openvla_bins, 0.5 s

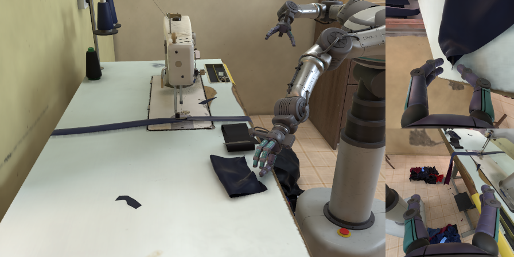R 314 -316 1435, -29 76 -58, -95 -31 6, 83, tips 0 -50 96, 8 49 97, -8 49 97. L 145 84 849, -49 73 -47, 32 66 68, 19, tips 0 16 96, 8 -14 97, -8 -14 97. Camera 1232, -1 -90 -43

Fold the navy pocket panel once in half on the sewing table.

128 128 128 128 128 128 255 128 128 128 128 128 128 128 128 128 134 118 135 143 137 138 63 128 128 128 128 127 127 128 128 128
